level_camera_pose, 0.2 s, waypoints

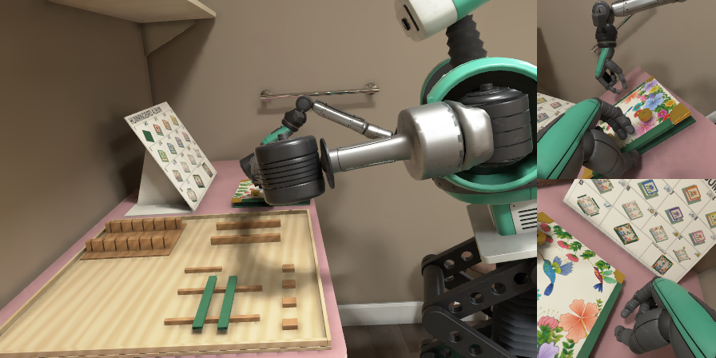R -3 337 1383, 1 100 1, -100 1 7, 4, tips 15 33 124, 16 61 126, 7 43 74, -10 41 66, -21 39 60. L -13 354 1154, 3 90 43, -6 43 -90, 22, tips 15 -28 124, 24 -65 125, 6 -65 126, -10 -40 66, -21 -39 60. Base. Camera 385, -2 26 97, 100 7 0
R499584596501600501400501507004t500500500i500500500m500500500r500500500l500500500 L497589539503590543494543410022t500500500i500500500m500500500r500500500l500500500 B500500500

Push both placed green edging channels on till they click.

R499588595501600501400501508004
